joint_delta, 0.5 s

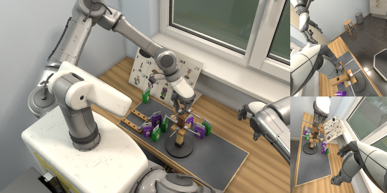R joints 50 77 -47 129 80 -56 13, 568 -244 352, 0 0 -100, 64 77 0, 82, tips 11 2 134, 26 99 135, 7 100 135, -11 43 71. L joints 104 50 -118 105 -41 26 128, 512 20 316, -2 7 -100, -1 100 7, 2, tips 16 -38 134, 17 -63 136, 7 -49 68, -11 -46 60. Torso joints 862. Base. Camera -141 -380 1192, 51 47 -72, 63 -77 -5

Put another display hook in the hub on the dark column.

Rt500499500i500500500m500500500r500500500 L502501501500501502500504t500503500i500497500m500500500r500500500 B500500500
